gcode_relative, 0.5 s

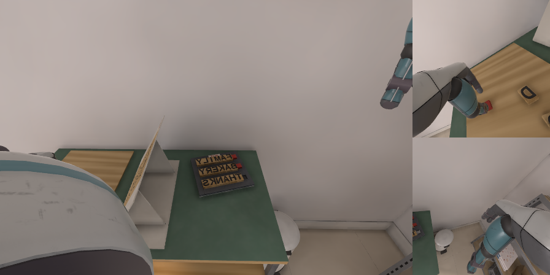R 596 76 1374, 0 0 -100, 100 0 0, 119, tips 21 -14 152, 30 130 154, 6 130 155. L 29 863 897, 0 3 -100, -61 -79 -2, 17, tips 21 -32 153, 23 -85 155, 9 -54 92. Base. Camera 153 65 1494, 53 60 -60, 75 -66 0

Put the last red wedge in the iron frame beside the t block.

T2 G91 G1 X-5.2 Y2.4 Z-14.3 A-0.2 B-0.2 C-0.2 S17.0
